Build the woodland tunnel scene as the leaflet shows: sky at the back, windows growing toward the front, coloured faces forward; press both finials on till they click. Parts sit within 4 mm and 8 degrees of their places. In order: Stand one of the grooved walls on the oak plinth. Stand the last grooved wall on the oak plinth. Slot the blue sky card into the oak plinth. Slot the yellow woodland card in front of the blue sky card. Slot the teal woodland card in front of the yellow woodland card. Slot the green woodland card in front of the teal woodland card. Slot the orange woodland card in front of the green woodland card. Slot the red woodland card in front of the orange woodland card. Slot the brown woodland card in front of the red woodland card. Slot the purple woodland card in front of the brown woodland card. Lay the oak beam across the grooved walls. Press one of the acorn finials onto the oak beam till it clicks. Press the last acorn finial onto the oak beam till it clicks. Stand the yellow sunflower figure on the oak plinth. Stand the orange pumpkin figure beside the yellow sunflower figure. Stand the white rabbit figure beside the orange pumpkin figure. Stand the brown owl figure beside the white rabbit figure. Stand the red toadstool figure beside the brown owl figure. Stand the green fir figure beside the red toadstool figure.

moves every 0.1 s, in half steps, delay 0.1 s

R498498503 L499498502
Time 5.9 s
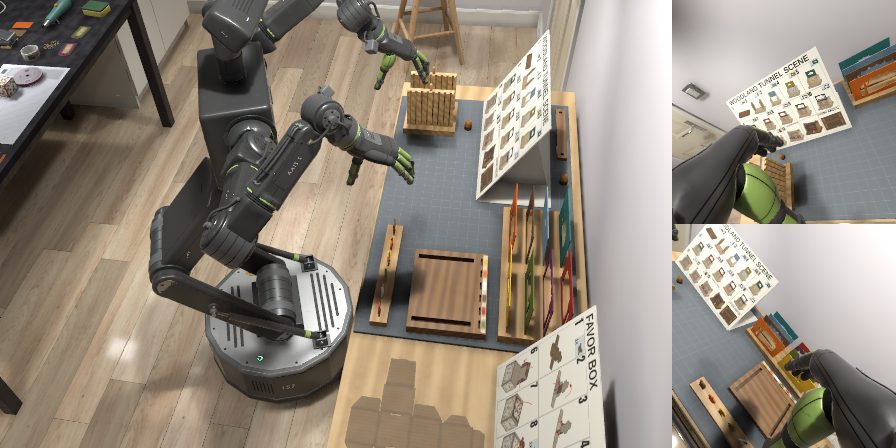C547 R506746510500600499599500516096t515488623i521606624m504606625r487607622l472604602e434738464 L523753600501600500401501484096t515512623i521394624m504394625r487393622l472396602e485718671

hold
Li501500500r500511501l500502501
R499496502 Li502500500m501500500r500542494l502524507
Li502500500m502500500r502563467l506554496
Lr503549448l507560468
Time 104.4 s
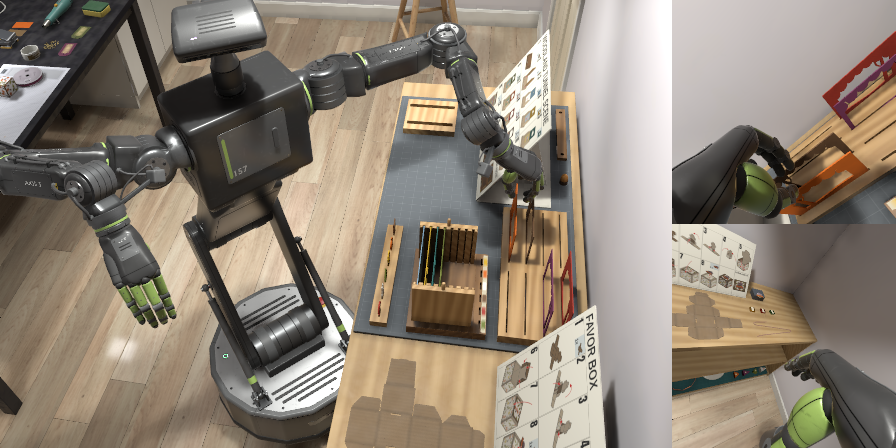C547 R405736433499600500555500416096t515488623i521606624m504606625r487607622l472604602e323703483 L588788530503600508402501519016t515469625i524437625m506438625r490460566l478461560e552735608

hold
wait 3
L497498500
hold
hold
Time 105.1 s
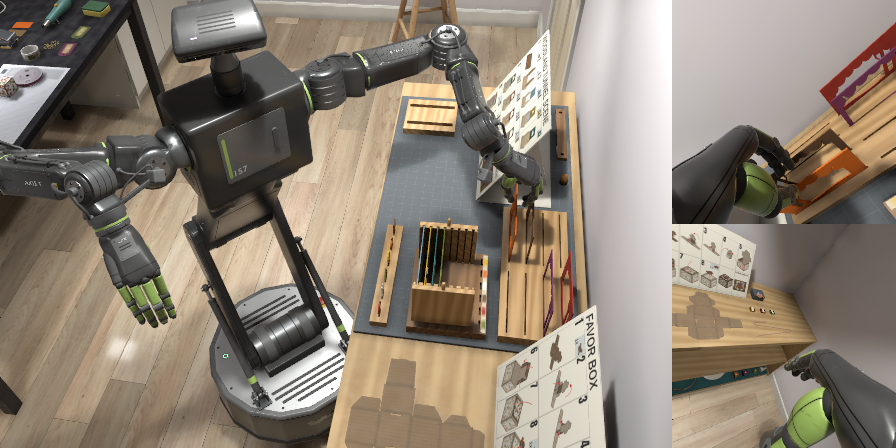C547 R405736433499600500555500416096t515488623i521606624m504606625r487607622l472604602e323703483 L588789530503600508402501520016t515469625i524437625m506438625r490460566l478461560e552735608

hold
L499516502
L499532502501498498500t500498500
L500536503t501494498i500502499m500502499r500500499l501499499
L499530502t500499500i500499500m501500500r500500501l500499500
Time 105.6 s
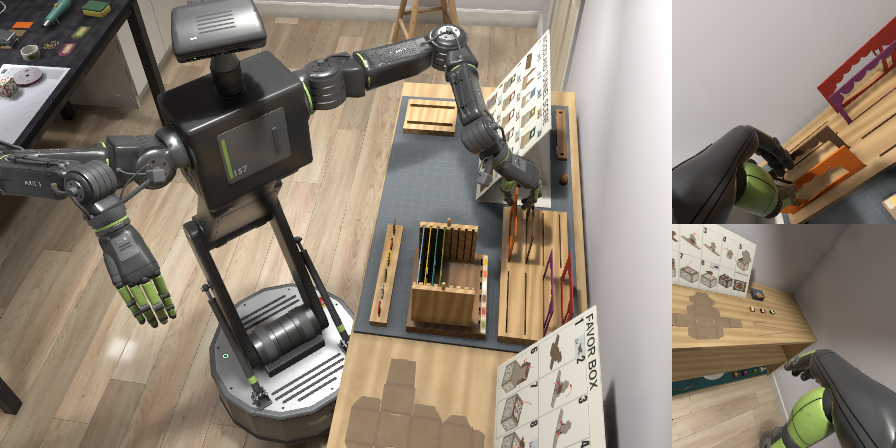C547 R405736433499600500555500416096t515488623i521606624m504606625r487607622l472604602e323703483 L588794530503600509402501519015t515468625i524437625m506438625r490460566l478461560e552736607

L499518502t500496499i500501500m500502499r500500499l500500499
Lt500496499i500502500r500500497l500500497
Lt500496499
L497498500t500499501i500503500m500503501r500500502l500500501
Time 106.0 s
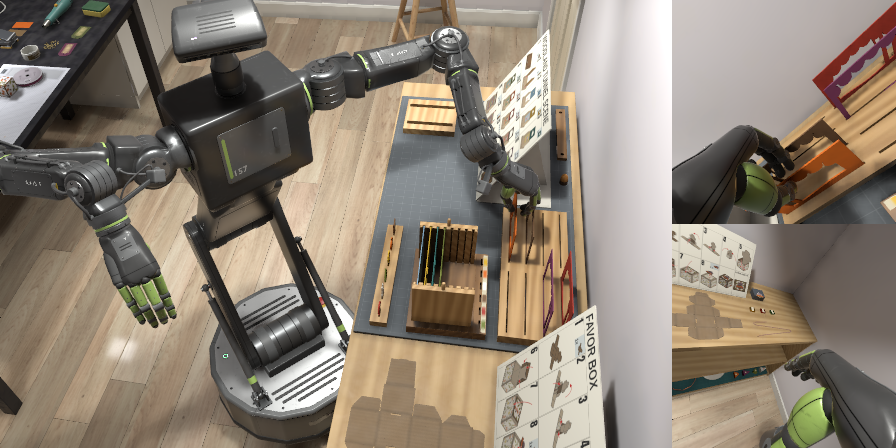C547 R405736433499600500555500416096t515488623i521606624m504606625r487607622l472604602e323703483 L588797530503600509402502519008t515463623i524439625m506440624r490460564l479461557e552737607

Li500503500
Lt500499501i500503501m500503501
Lt500496500i500504500m500505500
Lt500496500i500505500m500505500
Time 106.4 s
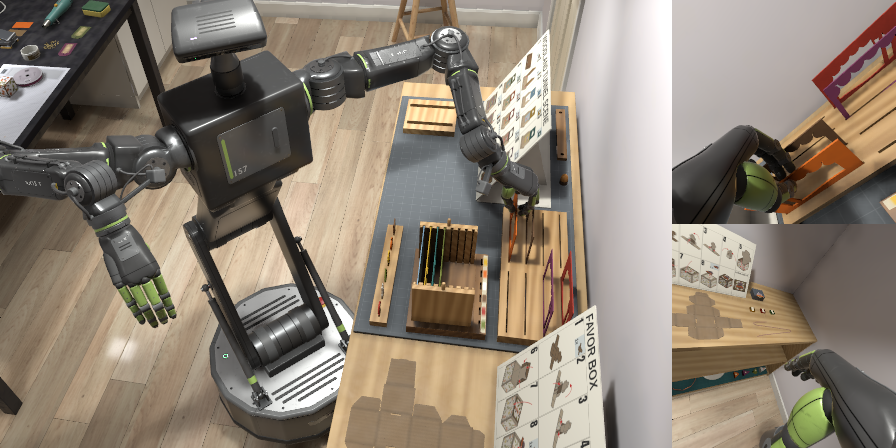C547 R405736433499600500555500416096t515488623i521606624m504606625r487607622l472604602e323703483 L588797530503600509402502519004t515462624i524443626m506443625r490460566l478461559e552737607

Lt500496500i500505500m500505500
Lt500501500i500505500m500500499
Lt500495498i499501499m500502498r500500499
Lt501492497m500503498r500500497l501500498
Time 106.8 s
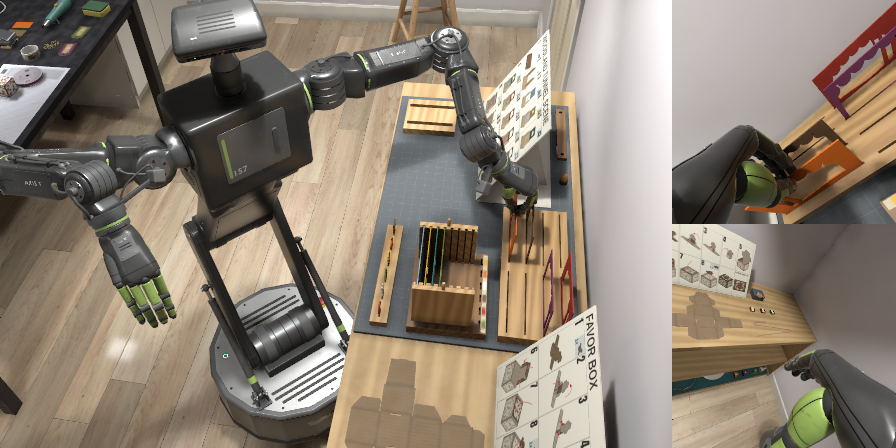C547 R405736433499600500555500416096t515488623i521606624m504606625r487607622l472604602e323703483 L588797530503600509402502519000t515461625i524447626m506446625r490460566l478461559e552737607

Lt501491497i499500499
Lt501493498i500502499r500500497l501500497
Li500503499m499504499r500500497
Ll500500498
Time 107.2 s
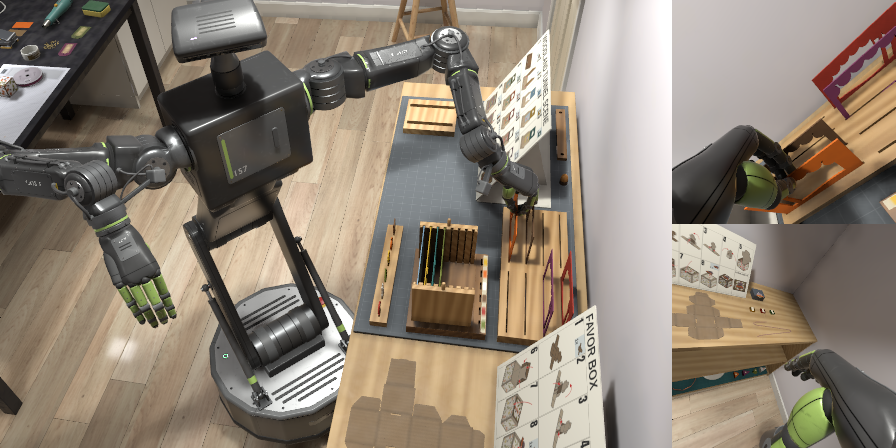C547 R405736433499600500555500416096t515488623i521606624m504606625r487607622l472604602e323703483 L588797530503600509402502519000t515460624i524446625m506446625r490460562l479461556e552737607

L499494502
L499472502r500499498l500499498
L499444502
L497412498500504500500
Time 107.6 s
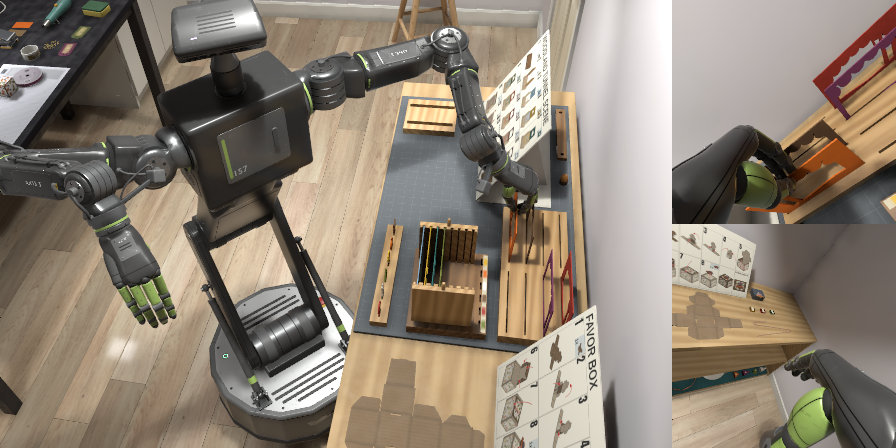C547 R405736433499600500555500416096t515488623i521606624m504606625r487607622l472604602e323703483 L588794530503600509402502519000t515460624i524446625m506447626r491460560l479460554e552736608

L495388496500510500500r499499499
L490378493500520500500
L483380490500532500500
L473390483500548500500
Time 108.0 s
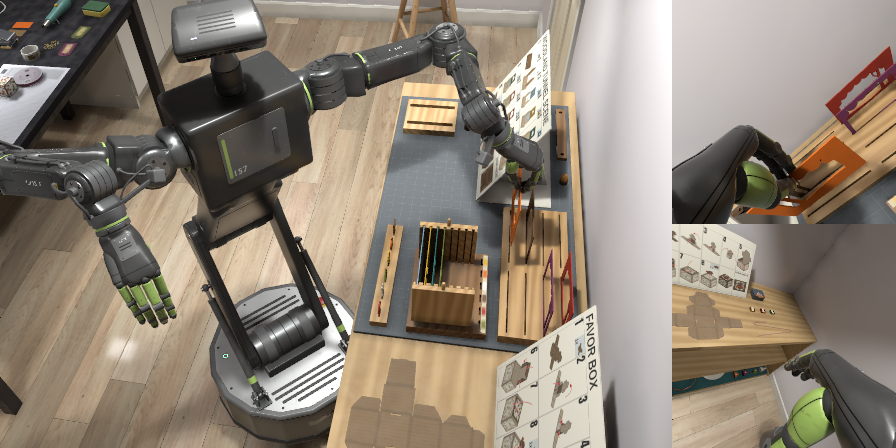C547 R405736433499600500555500416096t515488623i521606624m504606625r487607622l472604602e323703483 L586767529505600508406502533000t515460624i524446625m506447626r490459559l479460554e551733609

L465406477500562500500
L463432473500570500500
L461456471500572500500
L461476471500574500500
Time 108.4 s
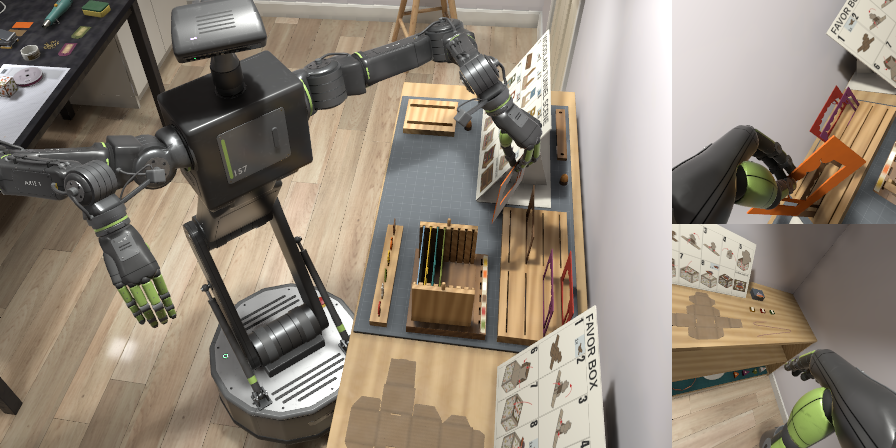C547 R405736433499600500555500416096t515488623i521606624m504606625r487607622l472604602e323703483 L580753524508599506428501569000t515460624i524446625m506447625r490459559l479460554e551732610

L462490474500574500500e496496505
L462498474500574500500e497492500
L462498474500572500500
L460498473500572500500
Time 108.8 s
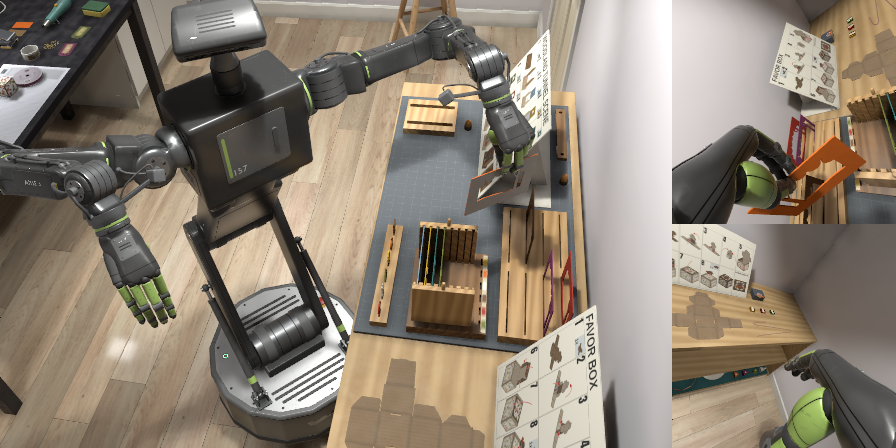C547 R405736433499600500555500416096t515488623i521606624m504606625r487607622l472604602e323703483 L572751518511599502474501597000t515460624i524446625m506447625r490459559l479460554e551730610

L461498471498574499500
L463500473500574497500
L462500474500572497500
L462498474498572499500
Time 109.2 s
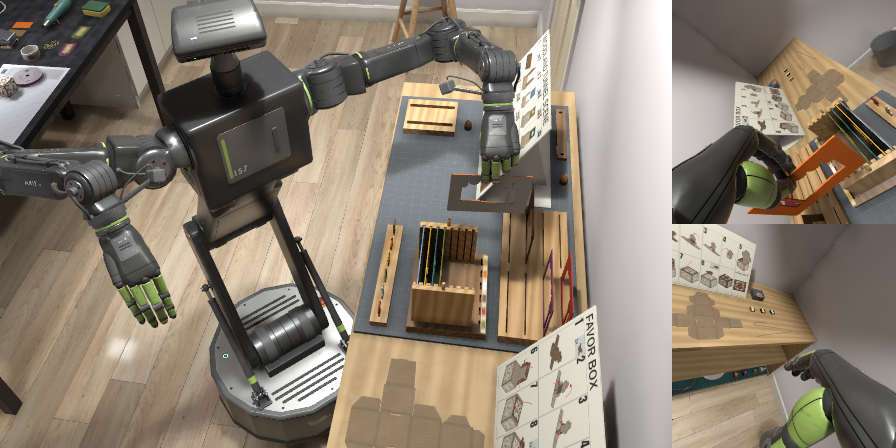C547 R405736433499600500555500416096t515488623i521606624m504606625r487607622l472604602e323703483 L562751511511599496534500594000t515460624i524446625m506447625r490459559l479460554e553729603

L462498474500574500500
L463498473500574497500
L463500473500572497500e510488433
L460500473498572499500e507486430
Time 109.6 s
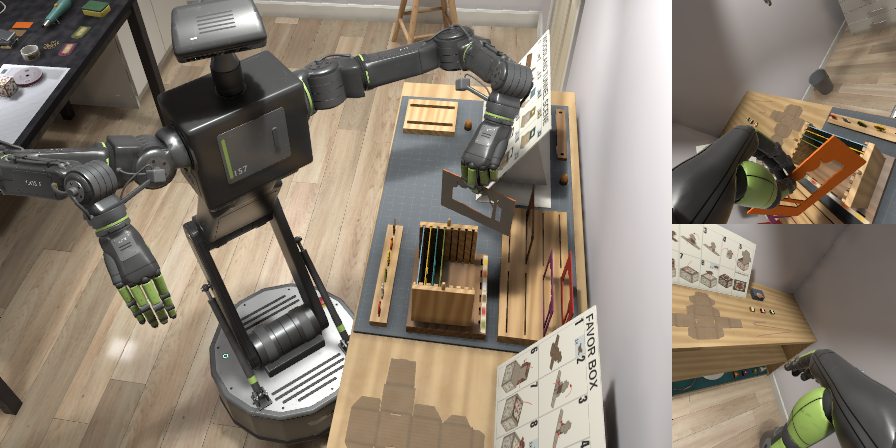C547 R405736433499600500555500416096t515488623i521606624m504606625r487607622l472604602e323703483 L556752505509599491574500568000t515460624i524446625m506447625r490459559l479460554e556727590

L460498473498572499500e503486425
L462498474498572499500
L462498474500572497500
L463506475500570497500
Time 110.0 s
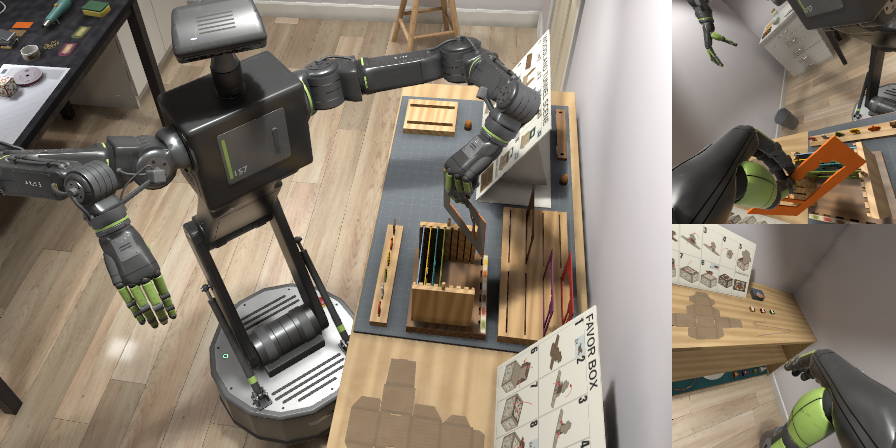C547 R405736433499600500555500416096t515488623i521606624m504606625r487607622l472604602e323703483 L546752498503599486599499513000t515460624i524446625m506447625r490459559l479460554e556725573

L468516476498562499500t500494498m500504498
L478530486498540499500
L491540498500518500500
L498528503e500504500
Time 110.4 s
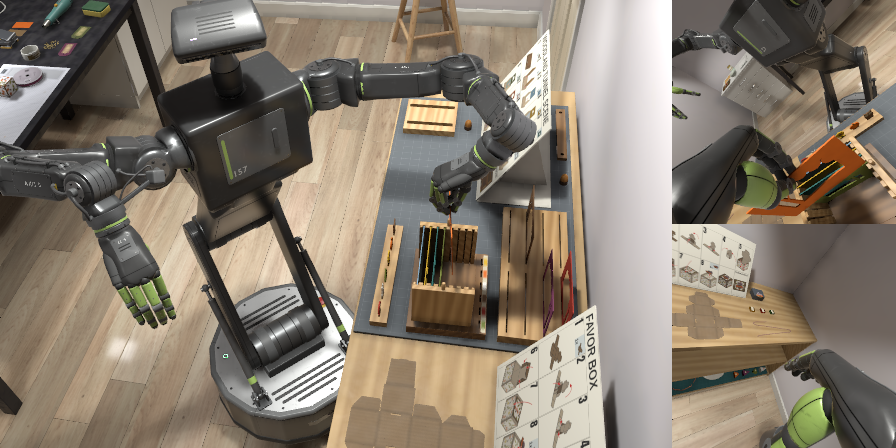C547 R405736433499600500555500416096t515488623i521606624m504606625r487607622l472604602e323703483 L542758494499599486598498481000t515460624i524446625m506447625r490459559l479460554e555728564

L500508503e500496497
L500498503
hold
hold
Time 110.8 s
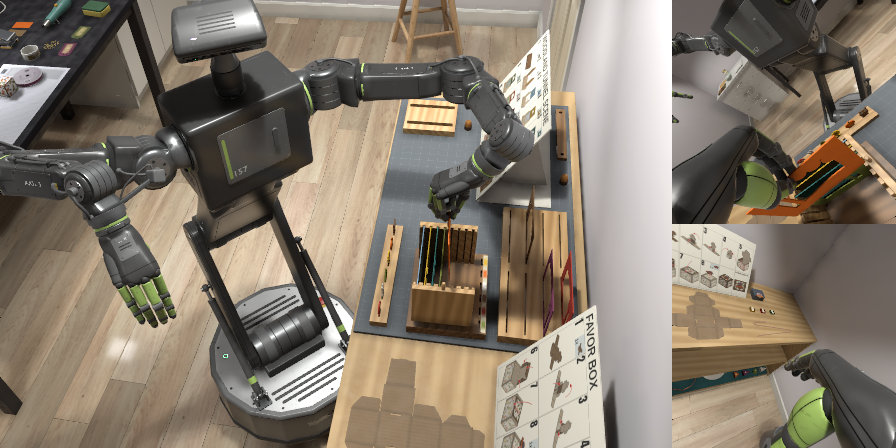C547 R405736433499600500555500416096t515488623i521606624m504606625r487607622l472604602e323703483 L542759494499599486598499481000t515460624i524446625m506447625r490459559l479460554e555727564

hold
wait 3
L500498503
L502498504
hold
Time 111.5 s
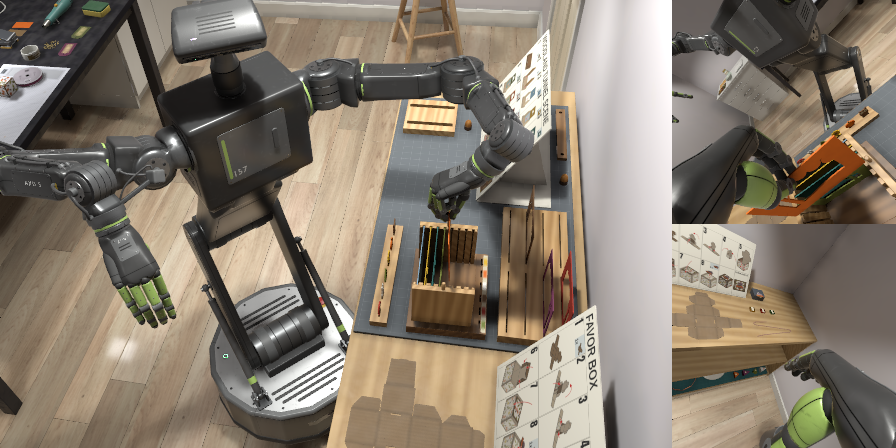C547 R405736433499600500555500416096t515488623i521606624m504606625r487607622l472604602e323703483 L542759494499599486598499481000t515460624i524446625m506447625r490459559l479460554e555727564

hold
hold
L499504504496506499500
L501510506492512501500
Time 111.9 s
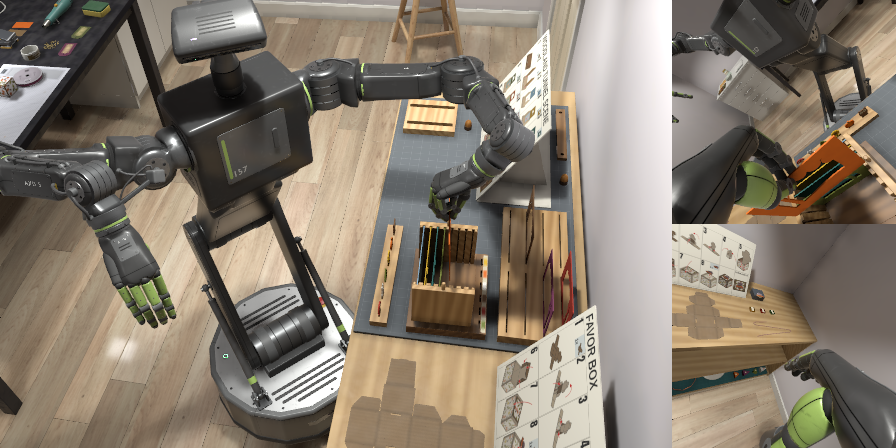C547 R405736433499600500555500416096t515488623i521606624m504606625r487607622l472604602e323703483 L542760495499599485598498480000t515460624i524446625m506447625r490459559l479460554e555728564

hold
L500502503497504500500
L499504502
L498510503
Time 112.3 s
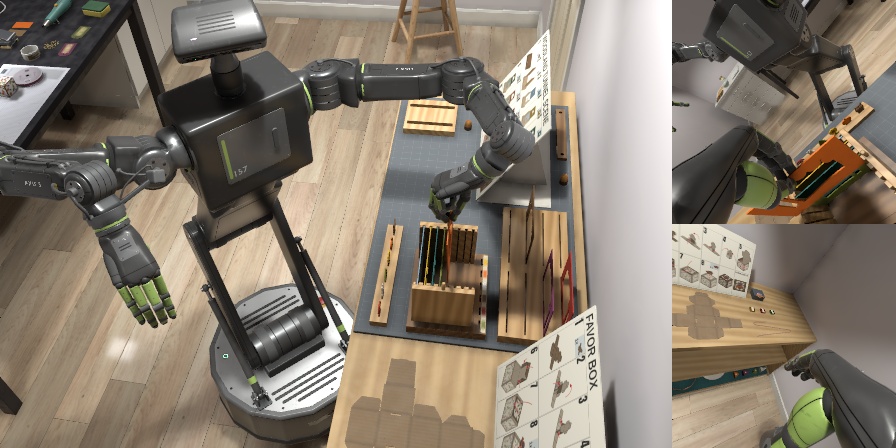C547 R405736433499600500555500416096t515488623i521606624m504606625r487607622l472604602e323703483 L542761495497598482597498475000t515460624i524446625m506447625r490459559l479460554e556729565

L499510504
L501508506
L501504506
L500500507
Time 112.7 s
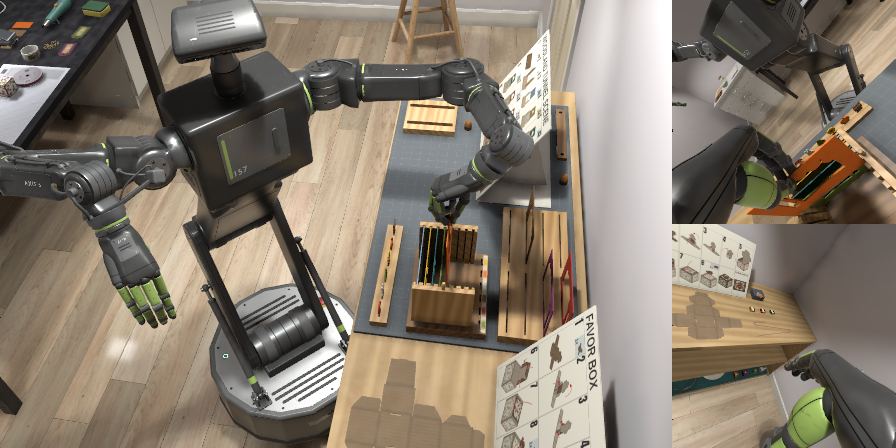C547 R405736433499600500555500416096t515488623i521606624m504606625r487607622l472604602e323703483 L542763495497598482597498475000t515460624i524446625m506447625r490459559l479460554e556730566

L501502506
L499506504
L499510502
L497512500501500498500
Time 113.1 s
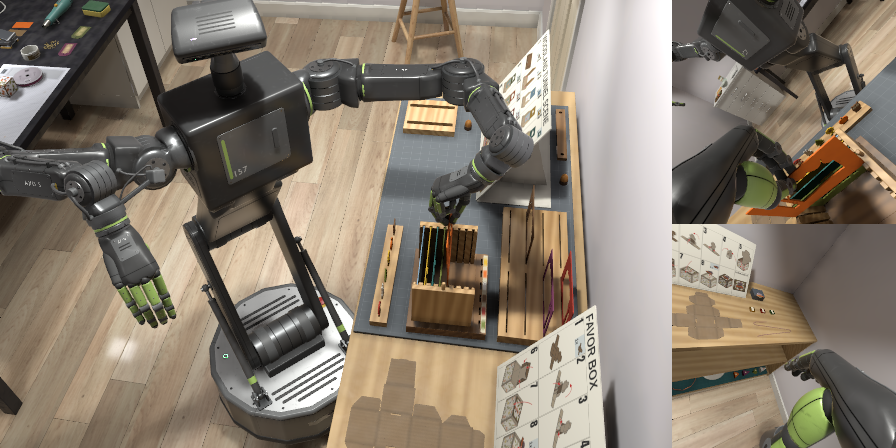C547 R405736433499600500555500416096t515488623i521606624m504606625r487607622l472604602e323703483 L542765496497598482597498475000t515460624i524446625m506447625r490459559l479460554e556731566

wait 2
L500498503
hold
L502500501
L502512497504500501500
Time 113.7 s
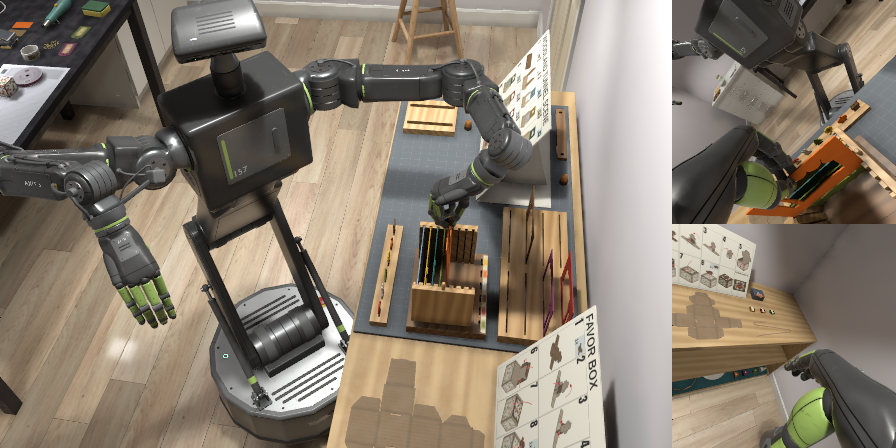C547 R405736433499600500555500416096t515488623i521606624m504606625r487607622l472604602e323703483 L542766495498598482597498475000t515460624i524446625m506447625r490459559l479460554e556731566

L504526491508500499500
L504534491510500497500
L505540494507500498500
L503552500e499512494
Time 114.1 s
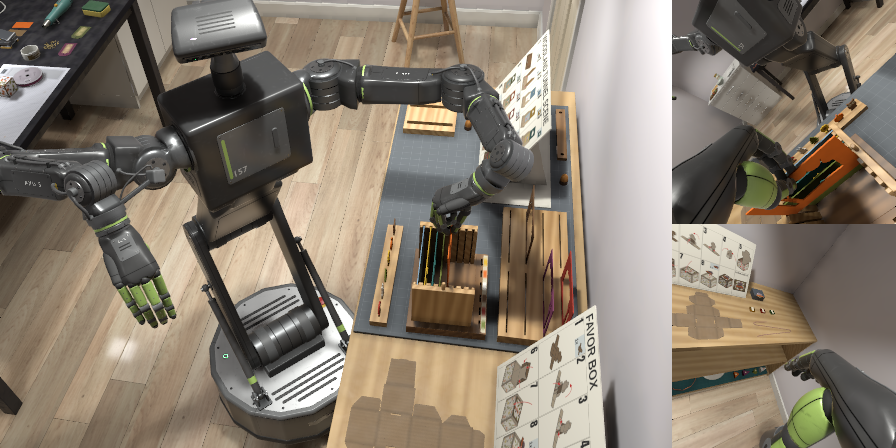C547 R405736433499600500555500416096t515488623i521606624m504606625r487607622l472604602e323703483 L543772494499599488597498475000t515460624i524446625m506447625r490459559l479460554e555733561

L500562503
L500560503
L500554503
L500540503
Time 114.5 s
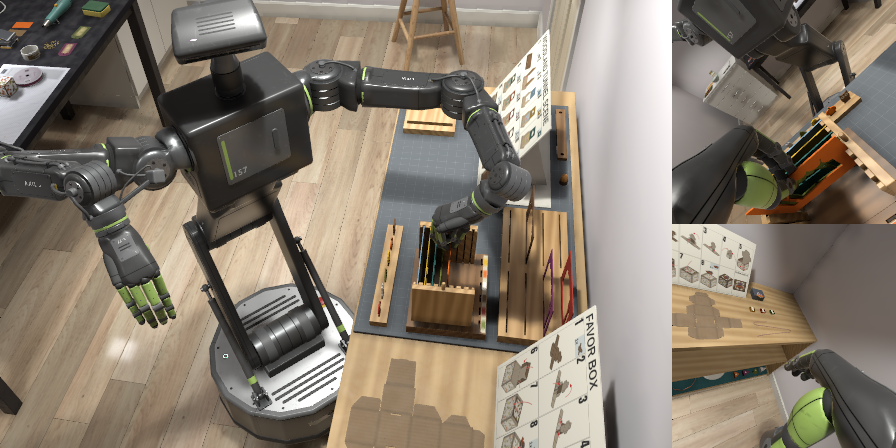C547 R405736433499600500555500416096t515488623i521606624m504606625r487607622l472604602e323704484 L544785493499599489597498475000t515460624i524446625m506447625r490459559l479460554e555738562

L500528503500500500500t500495499m500502499
L502514501t500498500i500501500m500501500
L502502501t500501500i500499500m500499500
L502498501t500503500i500497500m500497500
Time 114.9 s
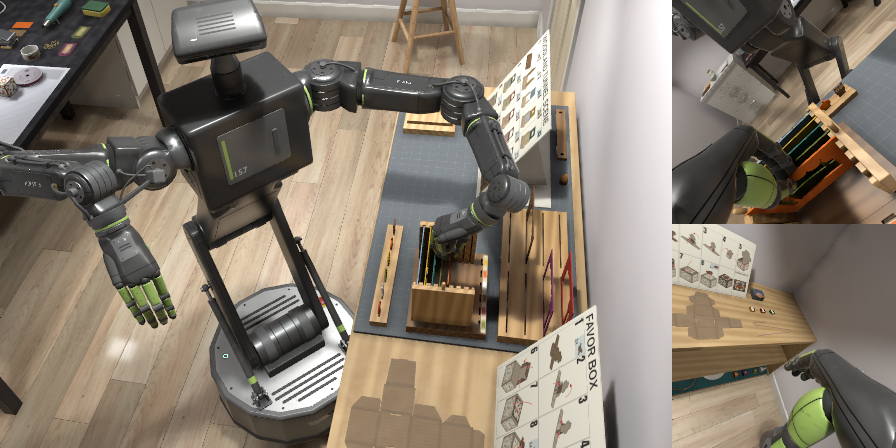C547 R405736433499600500555500416096t515488623i521606624m504606625r487607622l472604602e323703484 L544791493498599489597499475000t515461625i524446626m506447626r490459559l479460554e555740561

Lt500504500i500496500m500496500
Lt500503500
Li500499500m500498500r500500502l500500502
hold
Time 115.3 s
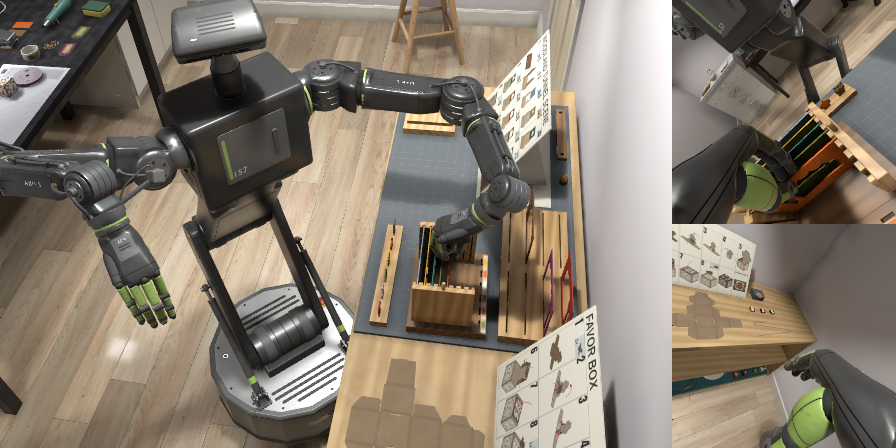C547 R405736433499600500555500416096t515488623i521606624m504606625r487607622l472604602e323703484 L544791493499599489597499475007t515464625i524442625m506443626r490459560l479460554e555740561

hold
L504474501499494502500
L511454498499482502500t500504500i500496500m500496500r500501501l500501501
L526462495502460501500m500495500r500500502l500500502
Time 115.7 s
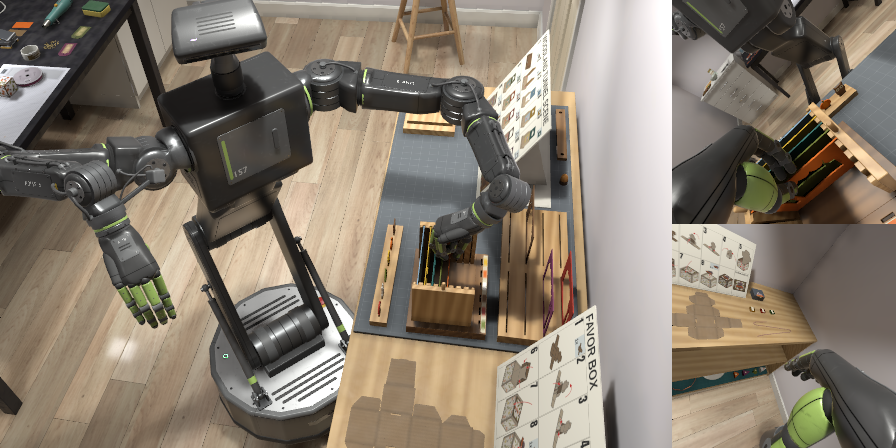C547 R405736433499600500555500416096t515488623i521606624m504606625r487607622l472604602e323704484 L545786493499599488598499481009t515465625i524441625m506441625r490459561l478460556e556738562

L542486491502440501500r500501503l500500502e506492529
L550498490500428500500r500500502e507492540
L553498489500424500500i500499500r500500502l501500501
L551498488500424500500r500500502l501500501
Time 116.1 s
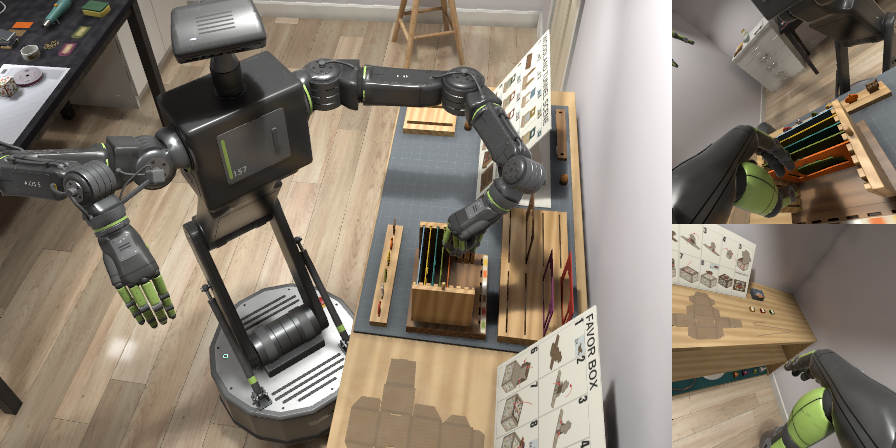C547 R405736433499600500555500416096t515488623i521606624m504606625r487607622l472604602e323703483 L554784491503599490597500523015t515468625i524438625m506437625r490460564l478460558e557737570

L552498487500422500500
L551498485500422500500l500501501
L550498487498424499500e504492535
L550498487498424499500e499486532
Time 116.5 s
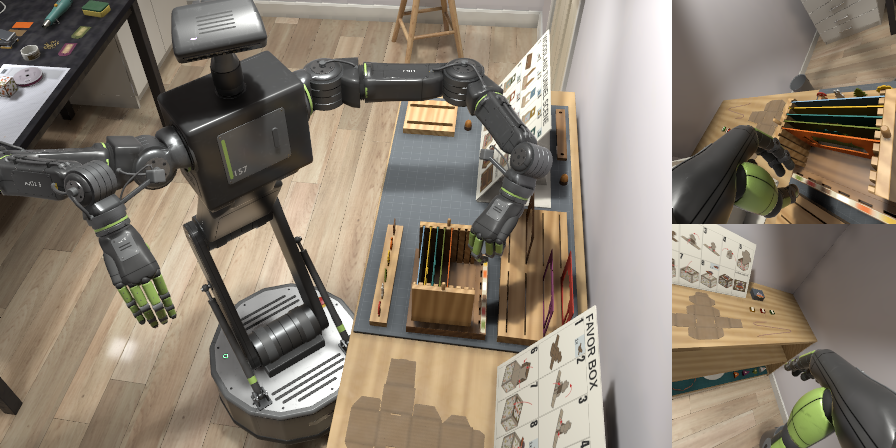C547 R405736433499600500555500416096t515488623i521606624m504606625r487607622l472604602e323703483 L565784487507600494569500573016t515468625i524438625m506437625r490460566l479461559e557736577

L551498488497424500500e501488523
L550498487497424500500e500488513
L551496485498424499500
L551498485500426500500
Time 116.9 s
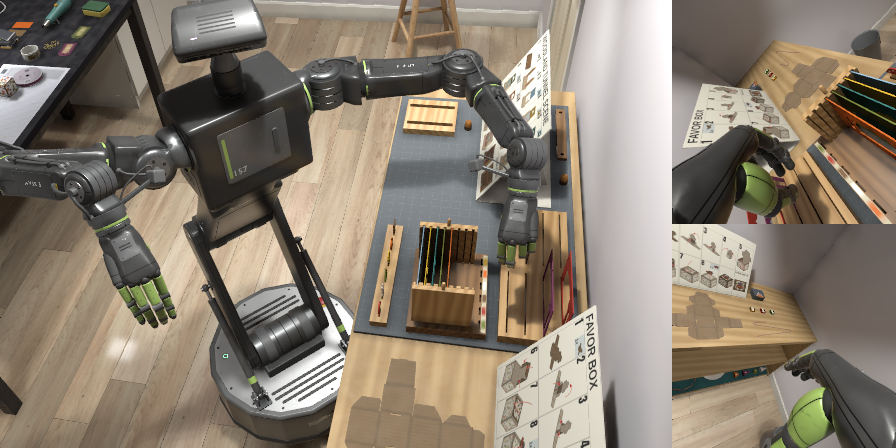C547 R405736433499600500555500416096t515488623i521606624m504606625r487607622l472604602e323703483 L578784484509600498511501599016t515468625i524438625m506437625r490460566l478461559e557733581

L548498486500426500500
L549498484501424498500
L551498485500424497500
L551498485500424497500e495480454
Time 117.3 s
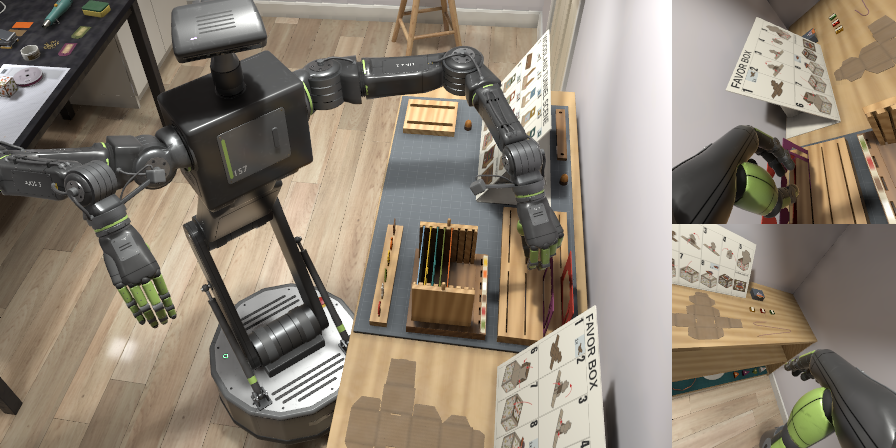C547 R405736433499600500555500416096t515488623i521606624m504606625r487607622l472604602e323703483 L588784481508600503463500593016t515468625i524438625m506437625r490460566l478461559e557731575

L551498485501424498500
L552496487501422498500
L552498487501422498500
L550498487501426498500
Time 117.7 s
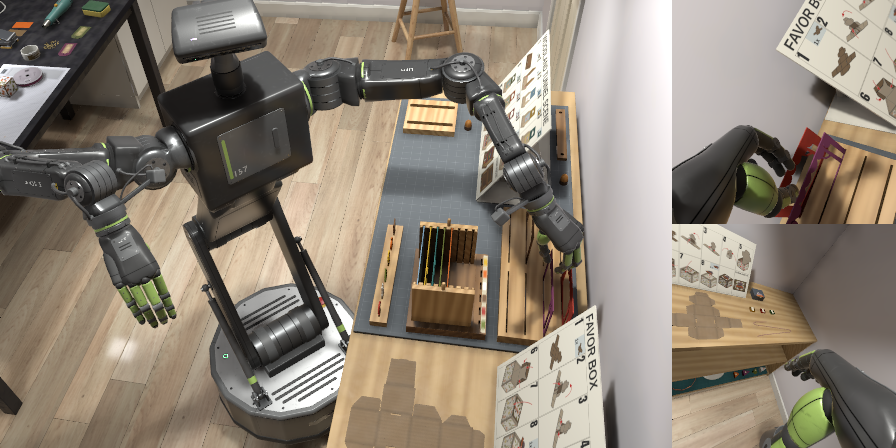C547 R405736433499600500555500416096t515488623i521606624m504606625r487607622l472604602e323703484 L599784478505600506419501559016t515468625i524438625m506437625r490460566l478461559e555729561

L544500488501434498500
L529516494501454498500
L513530500502476497500
L505524504
